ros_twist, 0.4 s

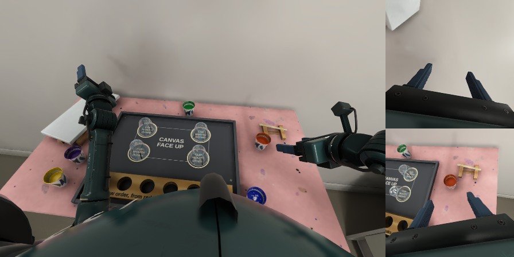R 409 -251 157, 59 23 -77, 36 -93 0, 76. L 570 400 226, 85 53 7, -28 33 90, 78. Base. Head 6 50. Camera 106 8 554, 64 7 -77, 11 -99 0

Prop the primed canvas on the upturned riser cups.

right_twist: {linear: {x: 0.000, y: 0.000, z: 0.000}, angular: {x: 0.00, y: 0.00, z: 0.00}}
right_gripper: {position: 0.076}
left_twist: {linear: {x: 0.045, y: 0.057, z: -0.108}, angular: {x: -0.71, y: 0.69, z: 0.51}}
left_gripper: {position: 0.078}
cmd_vel: {linear: {x: 0.000, y: 0.000}, angular: {z: 0.000}}
head: {pan: 0.00, tilt: 0.00}
